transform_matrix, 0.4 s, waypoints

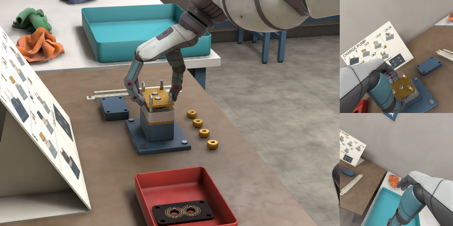R 545 -429 444, 0 0 -100, 100 0 0, 119, tips 21 -14 152, 30 130 154, 6 130 155. L 708 163 108, 3 0 -100, -99 -11 -3, 54, tips 22 -19 153, 34 -93 155, 9 -93 155. Camera 837 1342 585, -12 -91 -40, -99 13 1
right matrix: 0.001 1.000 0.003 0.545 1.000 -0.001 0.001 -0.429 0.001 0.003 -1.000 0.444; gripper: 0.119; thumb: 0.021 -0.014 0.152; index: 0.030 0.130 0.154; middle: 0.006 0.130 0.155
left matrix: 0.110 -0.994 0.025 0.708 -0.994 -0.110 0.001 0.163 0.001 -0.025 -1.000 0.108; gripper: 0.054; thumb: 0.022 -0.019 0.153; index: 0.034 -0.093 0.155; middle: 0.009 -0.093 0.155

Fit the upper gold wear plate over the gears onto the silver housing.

left matrix: 0.110 -0.994 0.027 0.708 -0.994 -0.110 0.001 0.163 0.002 -0.026 -1.000 0.095; gripper: 0.039; thumb: 0.024 -0.046 0.148; index: 0.032 -0.080 0.152; middle: 0.009 -0.080 0.151
